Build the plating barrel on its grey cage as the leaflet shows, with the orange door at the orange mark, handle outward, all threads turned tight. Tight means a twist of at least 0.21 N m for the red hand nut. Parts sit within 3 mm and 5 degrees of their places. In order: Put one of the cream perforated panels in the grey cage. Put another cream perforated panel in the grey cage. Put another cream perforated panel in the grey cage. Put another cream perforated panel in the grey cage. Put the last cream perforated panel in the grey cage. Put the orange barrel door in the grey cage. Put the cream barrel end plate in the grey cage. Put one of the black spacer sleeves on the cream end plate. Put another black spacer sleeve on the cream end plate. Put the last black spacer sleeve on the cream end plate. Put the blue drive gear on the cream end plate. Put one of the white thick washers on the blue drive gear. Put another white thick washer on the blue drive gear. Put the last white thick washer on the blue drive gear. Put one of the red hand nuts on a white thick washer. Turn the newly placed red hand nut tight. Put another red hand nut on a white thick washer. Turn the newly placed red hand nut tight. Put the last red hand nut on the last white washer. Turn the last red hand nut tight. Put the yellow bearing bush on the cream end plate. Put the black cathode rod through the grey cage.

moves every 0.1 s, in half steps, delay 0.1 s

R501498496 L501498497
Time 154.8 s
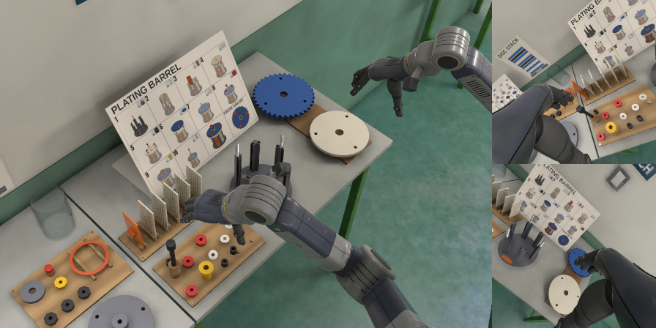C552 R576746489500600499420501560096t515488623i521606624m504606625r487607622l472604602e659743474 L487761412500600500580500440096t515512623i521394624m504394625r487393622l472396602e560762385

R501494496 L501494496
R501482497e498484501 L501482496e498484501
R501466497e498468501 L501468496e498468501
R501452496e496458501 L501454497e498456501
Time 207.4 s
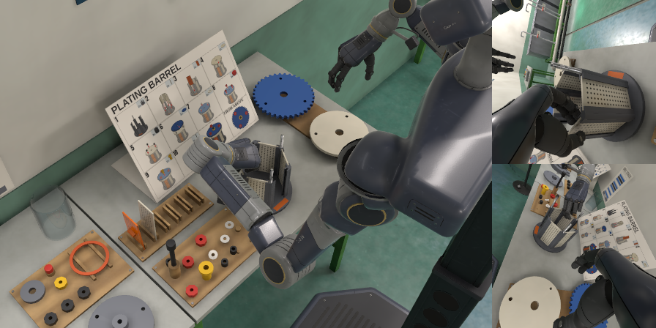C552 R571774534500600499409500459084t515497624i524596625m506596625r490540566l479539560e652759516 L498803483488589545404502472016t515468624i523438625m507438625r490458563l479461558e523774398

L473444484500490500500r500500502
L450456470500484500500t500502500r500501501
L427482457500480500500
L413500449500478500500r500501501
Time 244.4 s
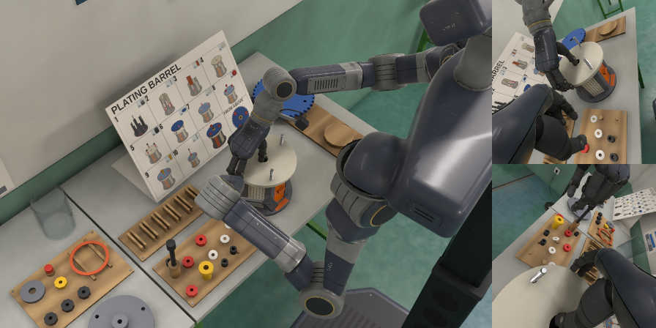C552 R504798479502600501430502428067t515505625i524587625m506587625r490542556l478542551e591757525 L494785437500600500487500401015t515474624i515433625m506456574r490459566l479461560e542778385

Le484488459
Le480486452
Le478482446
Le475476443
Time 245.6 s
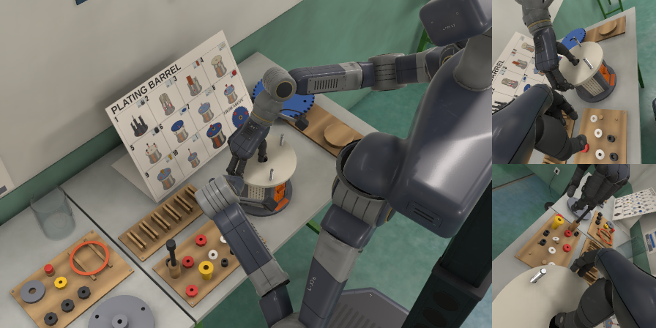C552 R504797478502600501430502428067t515505625i524587625m506587625r490542556l478542551e591757525 L494785437500600499487499401015t515474624i515433625m506456574r490459566l479461560e524757349

hold
Rt501526498i499487500m500489499r500501500
Rt500510500i499495500m500496500
Rt500499500i500501500m500501500r500499500
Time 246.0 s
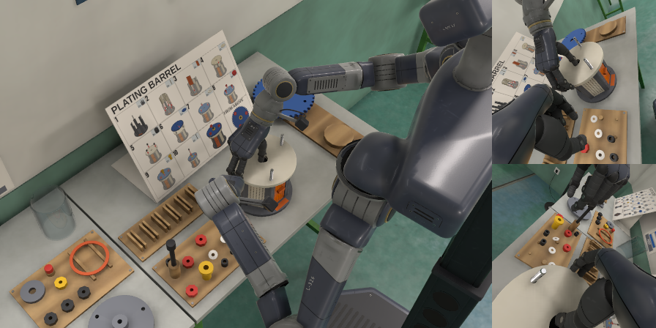C552 R504797479502600501430502428068t515505625i524587625m506587625r490543556l478542551e591757525 L494785437500600500487500401015t515474624i515433625m506456574r490459566l479461560e523755347

Rt500498500i500502500m500502500r500499500
Rt500497500i500503500m500503500
Rt500497500i500504500m500504500
Rt500496500i500505500m500505500r500498502l500499501
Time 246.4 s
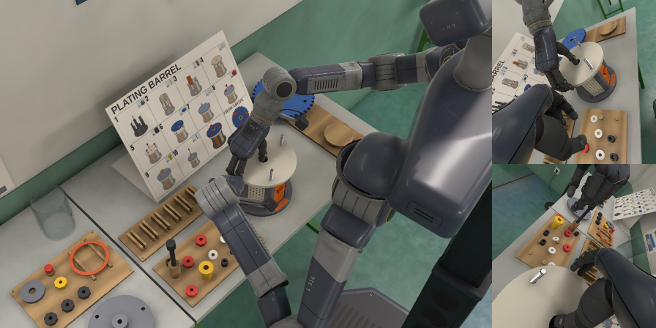C552 R504797478503600501430502429073t515502625i524590625m506590625r490542556l478542551e591757525 L494785437500600500487500401015t515474624i515433625m506456574r490459566l479461560e523755347

Rt500498500r500499506l501498505
R502498499t500497500i500504500m500504500r500499505l500499504 L504502501
R502480499t500495500i500506500m500506500r500500504l501499506 L504520501
R504456501r500500502e492482515 L502542499
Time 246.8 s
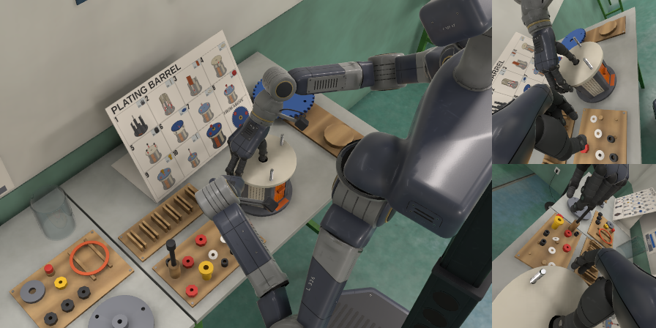C552 R504797478503600501430503428083t515498625i524596625m506595625r490540561l478540555e590757525 L494786437500600500487500401015t515474624i515433625m506456574r490459566l479461560e523755347

R510430505500504500500m500504500r500500502l501499504e492474521 L502570499
R516416511500510500500r500500502l500500502e499474523 L502594499
R542434532498512501500r500500502e532490525 L504602501
R569462555498512501500r500500502l500500501 L504596501
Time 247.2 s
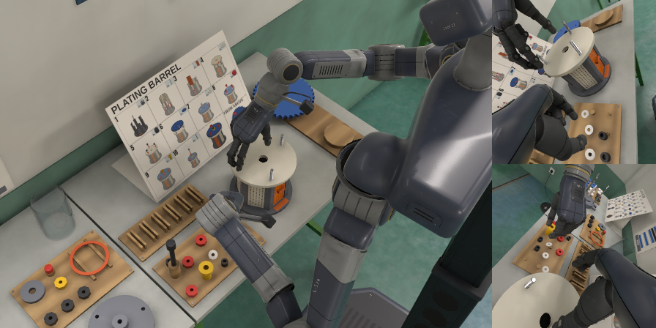C552 R506782480502600501427502432092t515494625i524600625m506600625r490540564l479539559e589752529 L494803437500600500487500401015t515474624i515433625m506456574r490459566l479461560e530759349

R583484567500512500500r500500502 L504576501
R587492570500512500500 L504550501e498500501
R587494570500510500500 L502526499e490492495
R584494569500510500500
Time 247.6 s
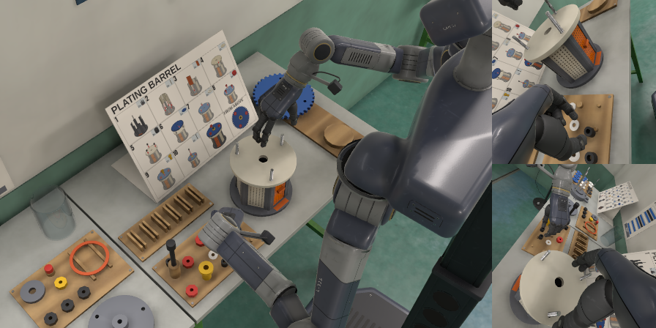C552 R523778495501600500421501439092t515494625i524600625m506600625r490540566l478539560e607756532 L494818438500600500487500401015t515474624i515433625m506456574r490459566l479461560e533762350

R584496569500512500500e591514482
R586496568500512500500e587510477
R586494568500512500500e582508473 L502498499
R585494571499510498500
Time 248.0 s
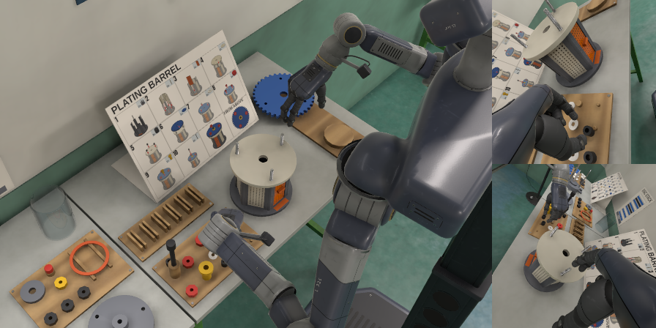C552 R539777508500600500416500445092t515494625i524600625m506600625r490540566l478539560e628760528 L494818437500600500487500401015t515474624i515433625m506456574r490459566l479461560e532762350

R585496571499510498500
R584496569500512500500
R581496566502512499500
R575496561502510499500e547490476
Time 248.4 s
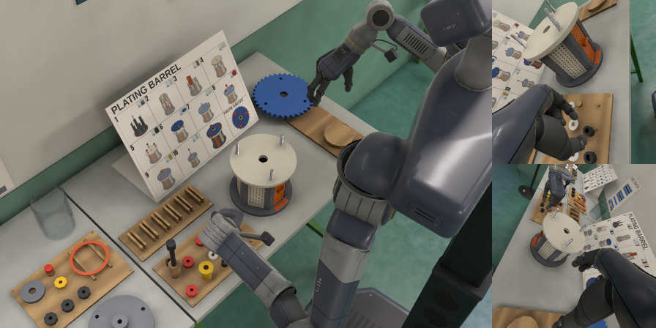C552 R557776524499600500412499453092t515494625i524600625m506600625r490540566l478539560e643761520 L494818438500600500487500401015t515474624i515433625m506456574r490459566l479461560e532762350

R561496549500508500500
R542496532
R522498516499502498500
hold
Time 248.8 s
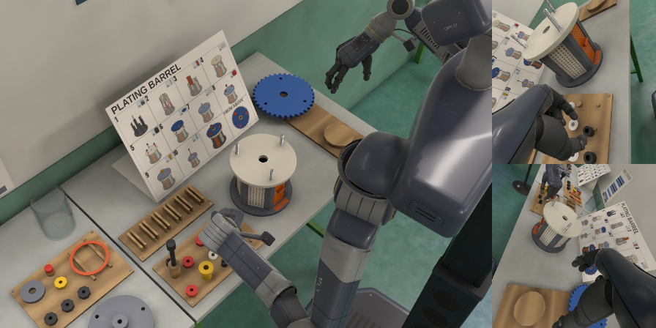C552 R570775535499600500409499458092t515494625i524600625m506600625r490540566l478539560e651760515 L494818438500600500487500401015t515474624i515433625m506456574r490459566l479461560e532762350

hold
hold
hold
hold
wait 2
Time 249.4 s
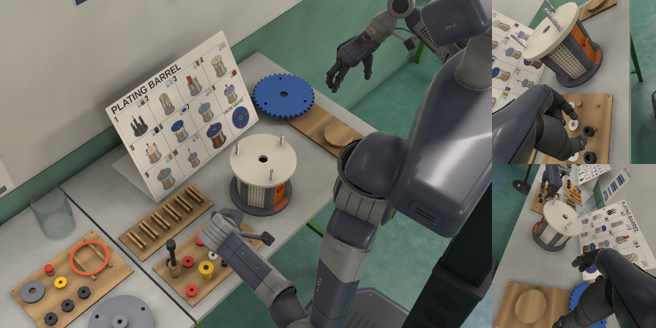C552 R571775535500600500409500459092t515494625i524600625m506600625r490540566l478539560e651760516 L494818438500600500487500401015t515474624i515433625m506456574r490459566l479461560e532762350

hold
L501512497
L499526498e491496499
L500532500502500499500e481488494
L499532498t500495500i500503500e487494498
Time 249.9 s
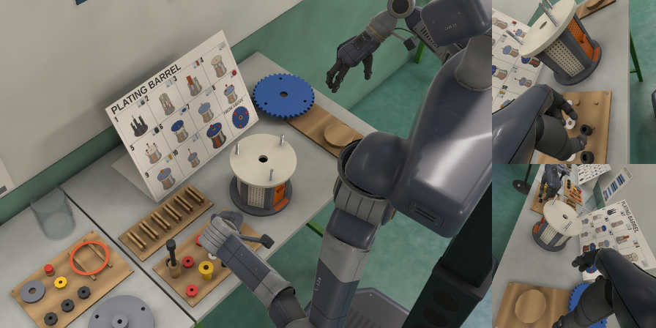C552 R571775535500600500409500459092t515494625i524600625m506600625r490540566l478539560e651760516 L494822438500600500487500401015t515474624i515433625m506456574r490459566l479461560e532761350

L499530498t500494500
L502522499i500504500
L504512499t500496500i500504500
Lt500496500i500504500
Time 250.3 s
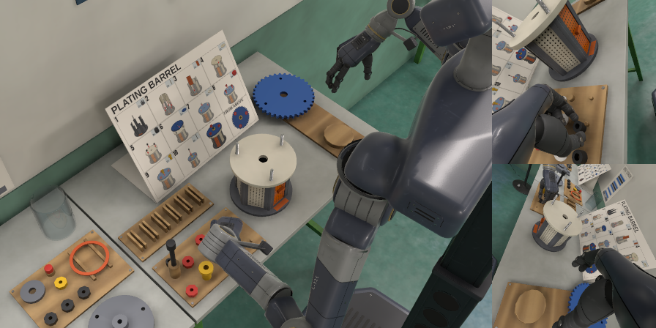C552 R571775535500600500409500459092t515494625i524600625m506600625r490540566l478539560e651760516 L494828438500600500487500401008t515469624i516436625m506457574r490459566l479461560e530761350

Lt500496500i500504500
Lt500499500i500501500
L500496500t500496498i500505498m500500499r500500498l500500499
L500480500t501492497i501508497m500500497r500500497l501500497
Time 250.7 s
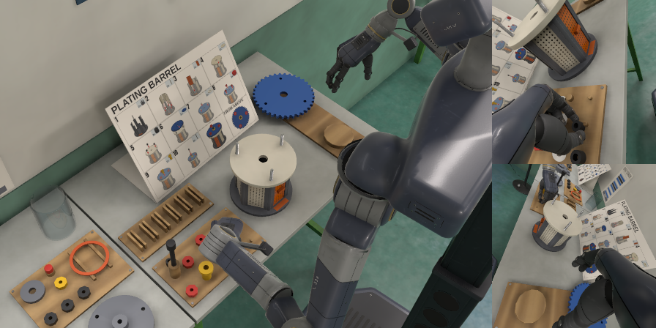C552 R571775535500600500409500459092t515494625i524600625m506600625r490540566l478539560e651760516 L494828438500600500487500401005t515467625i515438626m506456574r490459566l479461560e531761350

L501458497
L501436497t501492498m500500497r500500497l501499497
R501498497 L501418497m500500497r500500497l501500497
L502404499m500500497
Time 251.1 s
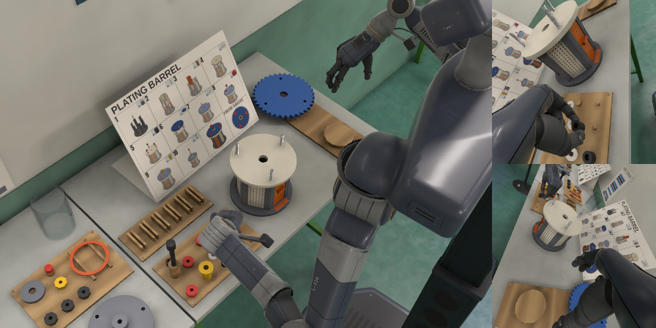C552 R571775535500600500409500459092t515494625i524600625m506600625r490540566l478539560e651760516 L494820438500600500487500401004t515467624i516439625m506456571r490459563l479461557e530759348

L503400503t500492498m500500497r500500497l500500498
L510402518
L517408532m500500497r500499497l500500498
L528426554
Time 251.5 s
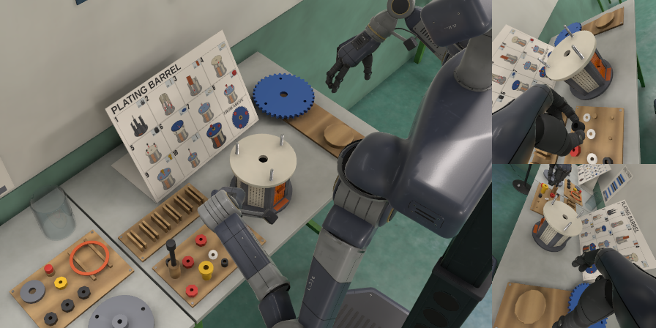C552 R571775535500600500409500459092t515494625i524600625m506600625r490540566l478539560e651760516 L495796440500600501487501401004t515466624i516439625m507456568r490460560l479461554e524754346

L539446571m500500497r500499497l500499498
L544462582e436502561
L546474588m500499498r499499498e437502571
L546480588
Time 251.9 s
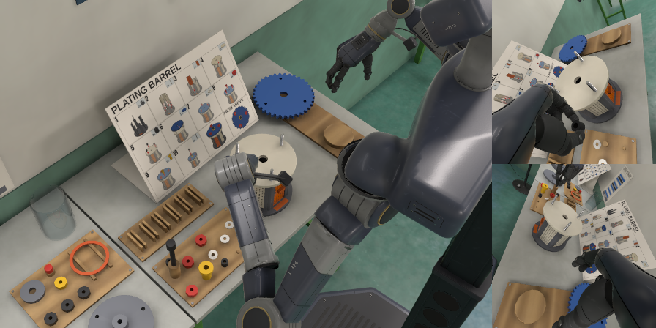C552 R571775535500600500409500459092t515494625i524600625m506600625r490540566l478539560e651760516 L503785456500600500486500401004t515466624i515439625m507456564r490459557l479460552e512754355

L548482587m500499498r499499499l500499499
L548482587
L549482589
L547482590e463486603
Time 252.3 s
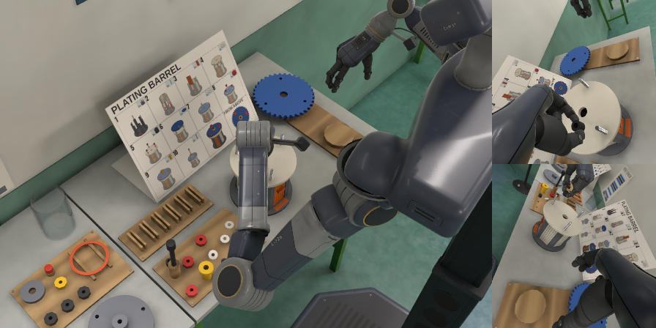C552 R571775535500600500409500459092t515494625i524600625m506600625r490540566l478539560e651760516 L512782474500600500487500401005t515466624i515439625m507455563r490458556l478459551e500755375

L546482588
L544488582
L540498571
L525512544
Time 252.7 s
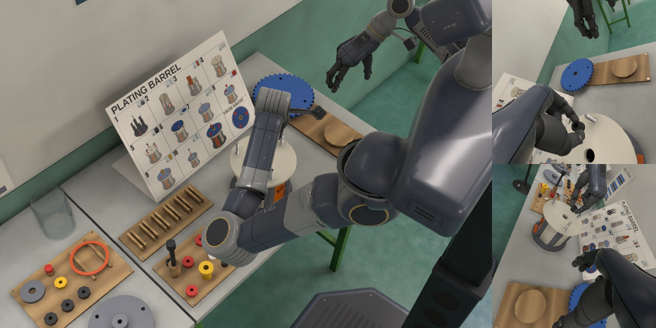C552 R571775536500600500409500459092t515494625i524600625m506600625r490540566l478539560e651760516 L523778495500600500487500401005t515466624i515439625m507455562r489458556l478459551e494751397

L509524516
L500520500
hold
hold
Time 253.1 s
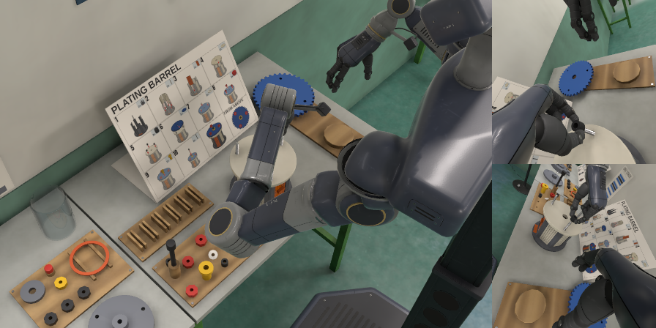C552 R571775536500600500409500459092t515494625i524600625m506600625r490540566l478539560e651760516 L525782500500600500487500401005t515466624i515439625m507455562r489458556l478459551e495752403

hold
L501506497
L499512496503500501500
L499514496
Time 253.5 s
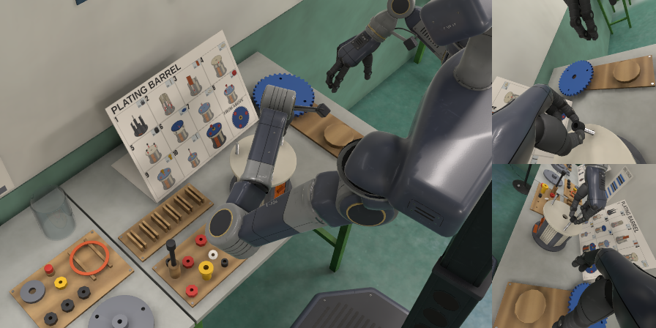C552 R571775536500600500409500459092t515494625i524600625m506600625r490540566l478539560e651760516 L525783500500600501487501401005t515466624i515439625m507455562r489458556l478459551e495753403

L501510497502500499500
L499508498
L499506498
L501504497
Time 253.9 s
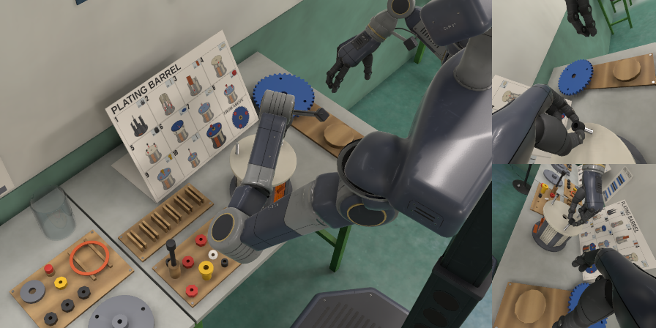C552 R571775535500600500409500459092t515494625i524600625m506600625r490540566l478539560e651760516 L525785500500600502487502401005t515466624i515439625m507455562r489458556l478459551e497754402

hold
hold
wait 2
L501514497e500500494
L501528496502500499500
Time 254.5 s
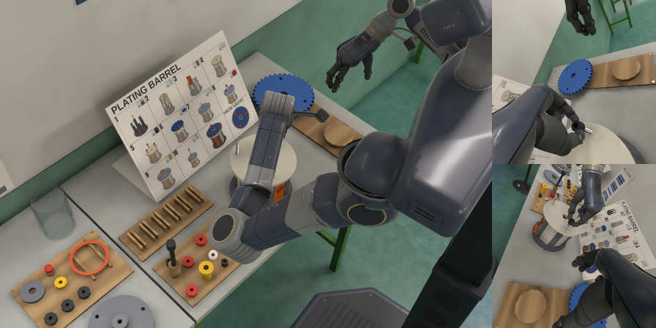C552 R571775536500600500409500459092t515494625i524600625m506600625r490540566l478539560e651760516 L525786500500600502487502401005t515466624i515439625m507455562r489458556l478459551e497755401

L499532496
L499530498
L501524497
L501516497
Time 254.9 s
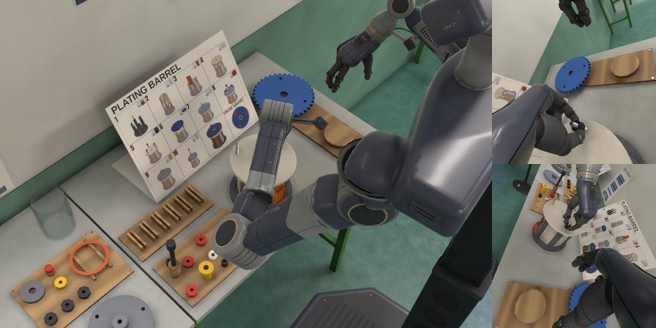C552 R571775536500600500409500459092t515494625i524600625m506600625r490540566l478539560e651760516 L525792500500600502487502401005t515466624i515439625m507455562r489458556l478459551e499757399

L501508497
hold
hold
L499500496
hold
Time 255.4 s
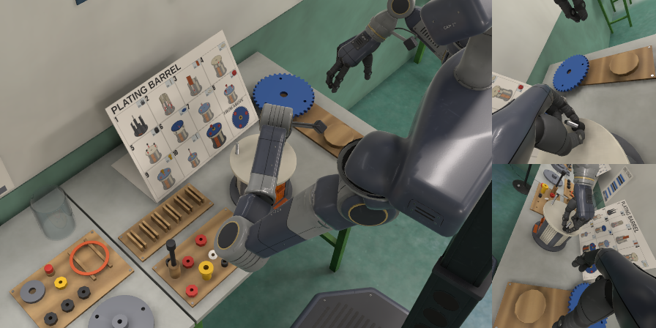C552 R571775536500600500409500459092t515494625i524600625m506600625r490540566l478539560e651760516 L525795500500600502487502401005t515466624i515439625m507455562r489458556l478459551e500758399

L501498497499500498500t501494499i501506499
L501498497t500498500i500502500
Lt500501500i500499500
Lt500502500i500498500
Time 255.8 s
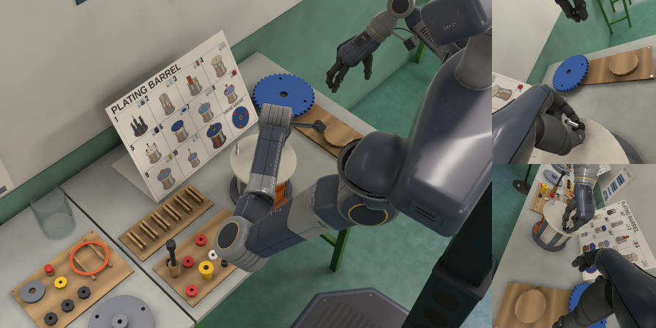C552 R571775536500600500409500459092t515494625i524600625m506600625r490540566l478539560e651760516 L525795500501600502487502401005t515466624i515438625m507455562r489458556l478459551e500758399

Lt500503499i500497499
Lt500503500
Lt500504500i500499500m500500502r500501502l500501501
Li500499500m500502507r500501504l500501503
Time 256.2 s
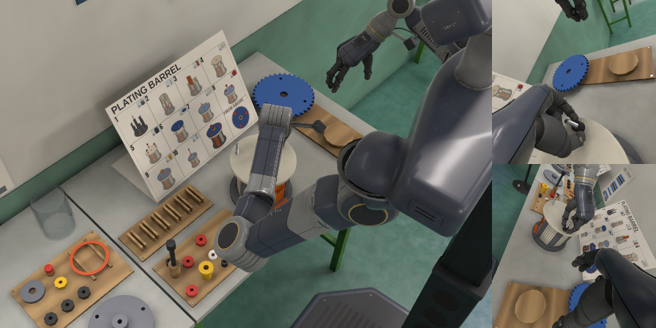C552 R571775536500600500409500459092t515494625i524600625m506600625r490540566l478539560e651760516 L525795500501600502487502401009t515469624i515436625m507455562r489458556l478459551e500758399

L501496497t500504500i500498501m500501508l501502507
L501476497m500501507r500501506
L501454497m500499504l501500503
L497430491500504500500i499499500m500500502r500500503l500500502
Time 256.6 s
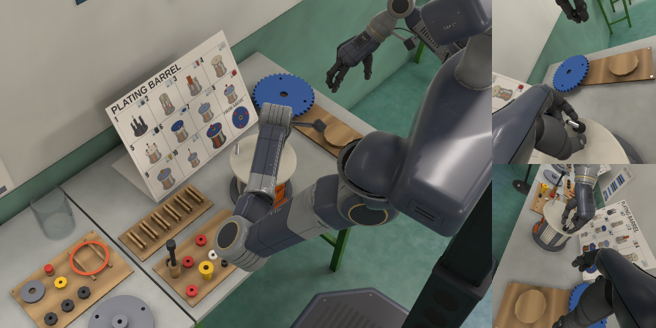C552 R571775536500600500409500459092t515494625i524600625m506600625r490540566l478539560e651760516 L525793500501600502487502401014t515473624i515433625m507456570r490459561l478461556e499757399

L491420478500506500500m499500502r500500502l500500502e468464500
L474450447r500500502e480480458
L460492416500504500500m500500502
L453514402500506500500r500500502
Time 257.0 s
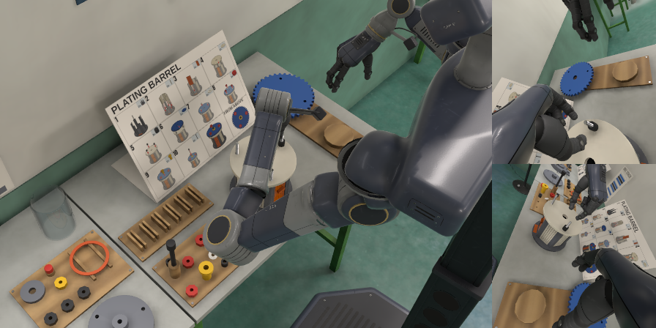C552 R571775536500600500409500459092t515494625i524600625m506600625r490540566l478539560e651760516 L522780494501600502484502401015t515474624i515432626m506456573r490459564l478461559e494752396

L453520402498506501500
L453522404498506501500e532504401
L454524406e537498403
L453524404498504501500
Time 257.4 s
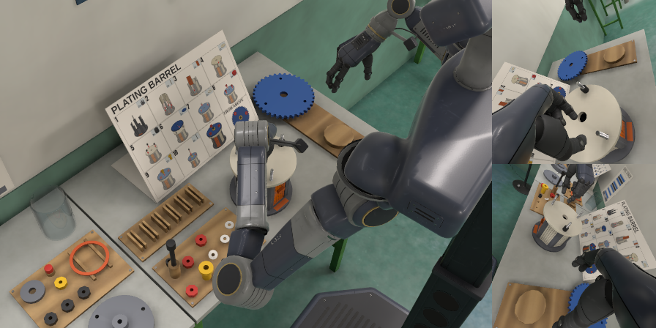C552 R571775535500600500409500459092t515494625i524600625m506600625r490540566l478539560e651760516 L512783473501600502480502402015t515474624i515432626m507457574r490459566l478461559e501755373

L453524404497506499500
L453524404497506499500
L453524404498506501500
L454528406498504501500
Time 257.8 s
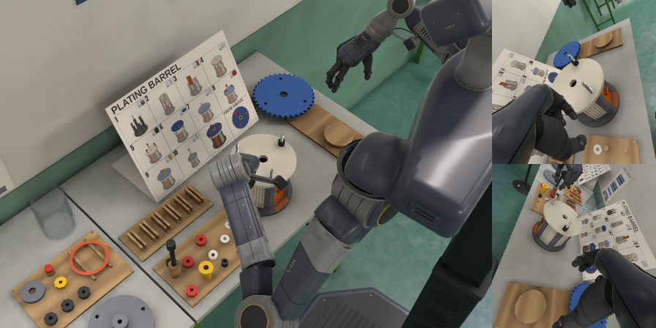C552 R571775535500600500409500459092t515494625i524600625m506600625r490540566l478539560e651760516 L501789453501600502477502403015t515474624i515432626m507457574r490459566l478461559e512754355

L456538411498504501500e542486454
L462556424498506501500
L469574439498506501500
L483586461498506501500
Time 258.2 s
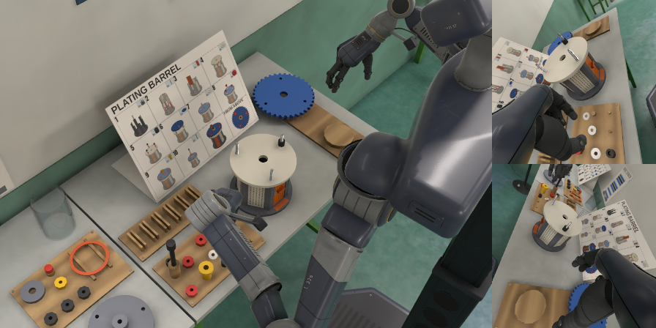C552 R571775535500600500409500459092t515494625i524600625m506600625r490540566l478539560e651760516 L492797434500600501473501404015t515474624i515432626m507457574r490459566l478461559e522752345

L492588482498504501500
L497570492
L501548497498502501500
L502524499
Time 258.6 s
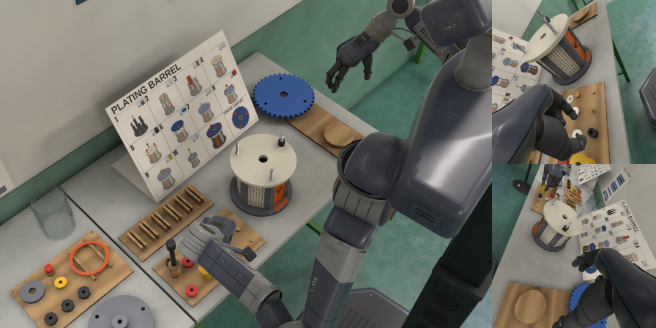C552 R571775535500600500409500459092t515494625i524600625m506600625r490540566l478539560e651760516 L489815428501600500470501405015t515474624i515432626m507457574r490459566l478461559e527756346

hold
hold
hold
L501518497503500501500
L501538497t500496500i500505500
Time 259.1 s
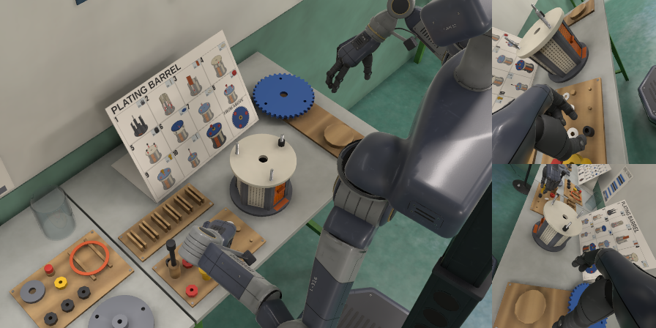C552 R571775535500600500409500459092t515494625i524600625m506600625r490540566l478539560e651760516 L489819428500600500470500405015t515474624i515432626m507457574r490459566l478461559e527757347

L500542500i501506500e499508511
L500536500t500496500i501506500
L502520499t500496500i501506500
Li500506500
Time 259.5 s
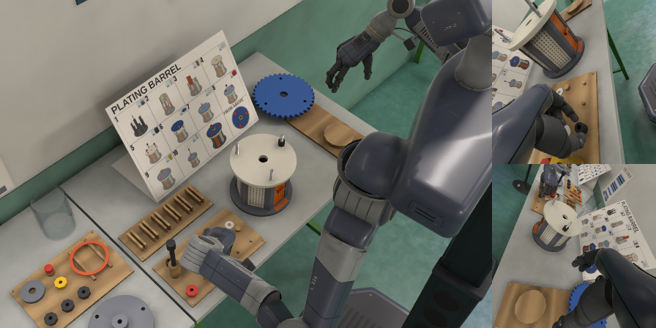C552 R571775535500600500409500459092t515494625i524600625m506600625r490540566l478539560e651760516 L489827428500600501470501405009t515471624i515437626m507456574r490459566l478461559e528759349

Lt500497500i500506500
Lt500498500i500503499
L501496497t501494498i501507497m500500498r500500498l501500499
L501480497t501491497i502508496m500500497r500500497l501500497
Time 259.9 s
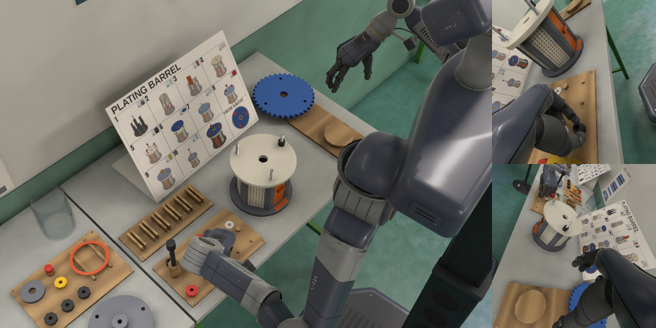C552 R571775535500600500409500459092t515494625i524600625m506600625r490540566l478539560e651760516 L489828429500600501470501405006t515469625i515441626m507456574r490459566l478461559e528759349

L501460502
L503442520t501490498i502509498m500500497r500500497
L506434542t501491498i501509498m500500497r500500497l501499498
L509434565m500500497l501499498
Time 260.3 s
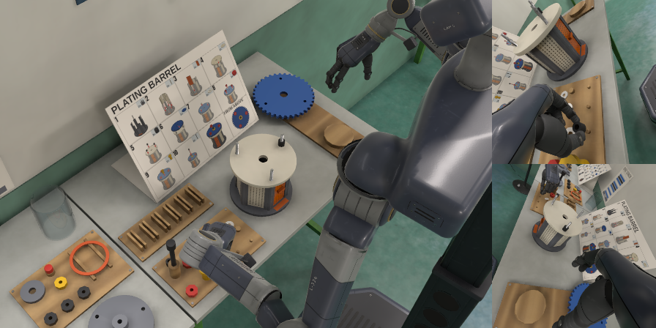C552 R571775535500600500409500459092t515494625i524600625m506600625r490540566l478539560e651760516 L489822429500600501470501405005t515468624i516441625m507456571r490460563l479461557e527758348

L511438578i501510497m500500497r500500497l500500498
L512442587m500500497l500500498e438492542
L512442587m500500497r500499497l500500498e434488547
L511440585
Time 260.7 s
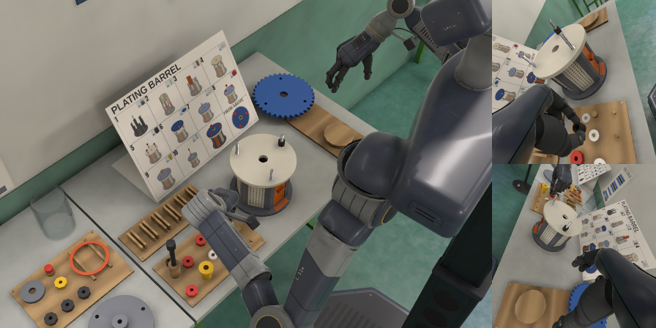C552 R571775535500600500409500459092t515494625i524600625m506600625r490540566l478539560e651760516 L491806447500600500470500405005t515468624i516441626m507456567r490460560l479460554e515756355

L511440585m500500497r500499498l500499498
L511440585
L512442587m500499498r500499498
L511442585e443466576
